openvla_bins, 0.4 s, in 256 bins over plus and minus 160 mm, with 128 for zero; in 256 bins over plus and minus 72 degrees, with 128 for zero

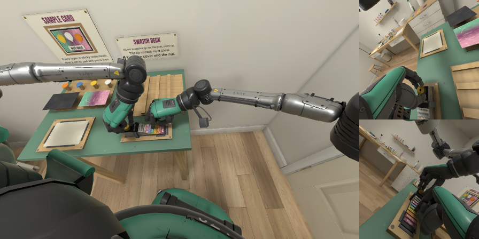R -97 25 488, -45 57 69, -88 -13 -47, 0, tips 21 44 80, 17 48 125, 6 44 74, -10 40 66, -22 39 60. L -192 22 466, 7 56 82, 86 -44 23, 18, tips 16 -31 124, 24 -63 125, 6 -63 125, -10 -43 56, -22 -42 51. Base. Head 23 47. Camera 1245, -6 -56 -82

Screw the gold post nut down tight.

128 128 128 128 128 128 0 128 128 128 128 128 128 128 128 128 128 128 128 128 128 128 128 128 129 124 92 75 60 129 136 130 129 124 129 127 123 130 128 128 128 128 128 128 128 128 128 128 128
